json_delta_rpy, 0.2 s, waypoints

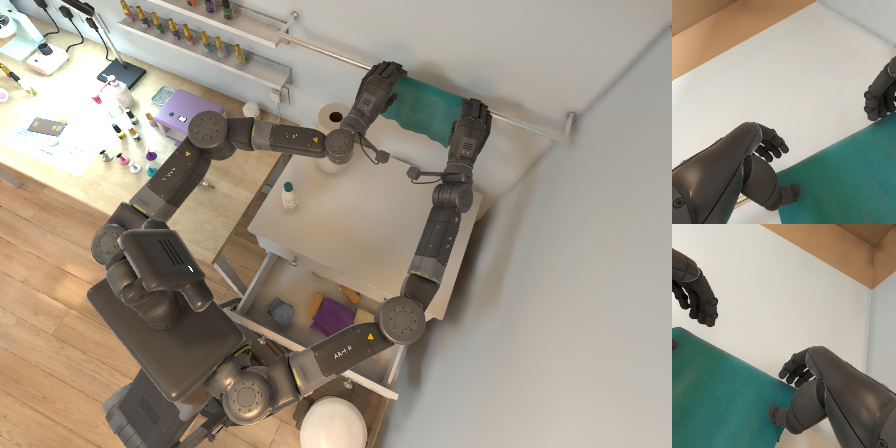R 821 -135 723, 80 49 -34, 33 11 94, 40, tips 15 19 124, 21 74 125, 4 74 125, -13 75 121, -27 77 110. L 765 27 740, 94 7 -33, -32 -10 -94, 47, tips 15 -16 124, 21 -78 126, 4 -78 126, -12 -78 122, -28 -80 109. Base. Camera 148 -302 1397, 33 25 -91, 69 -73 5

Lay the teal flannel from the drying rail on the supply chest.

{"right": {"position": {"x": 1.0, "y": 0.1, "z": -1.7}, "rotation": {"roll": -0.1, "pitch": 0.1, "yaw": -0.1}, "thumb": {"thumb_x": -0.7, "thumb_y": -0.4, "thumb_z": -0.2}, "index": {"index_x": 0.7, "index_y": 0.2, "index_z": 0.0}, "middle": {"middle_x": 0.0, "middle_y": 0.1, "middle_z": 0.0}, "ring": {"ring_x": 0.0, "ring_y": -0.2, "ring_z": 0.0}, "little": {"little_x": 0.1, "little_y": -0.2, "little_z": 0.0}}, "left": {"position": {"x": 0.0, "y": -0.2, "z": 0.1}, "rotation": {"roll": -0.2, "pitch": 0.1, "yaw": -0.5}, "thumb": {"thumb_x": -0.1, "thumb_y": 0.4, "thumb_z": 0.0}, "index": {"index_x": 0.0, "index_y": -0.7, "index_z": 0.0}, "middle": {"middle_x": 0.0, "middle_y": -0.8, "middle_z": 0.0}, "ring": {"ring_x": 0.0, "ring_y": 0.2, "ring_z": 0.0}, "little": {"little_x": 0.0, "little_y": 0.1, "little_z": 0.0}}, "base": {"forward": -0.3, "left": 0.3, "turn_left": 0.0}}
